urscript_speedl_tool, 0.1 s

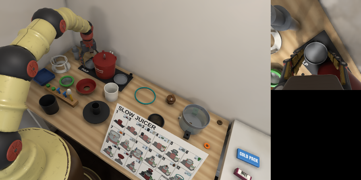R -241 870 931, 0 100 0, 90 0 45, 92. Base. Camera 904, 7 78 63, 100 -9 0

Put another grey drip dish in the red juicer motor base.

speedl(in_tool([0.003, 0.002, 0.003, 0.00, 0.00, 0.00]), a=5)
rq_move(48)
set_base([0.000, 0.000, 0.00])
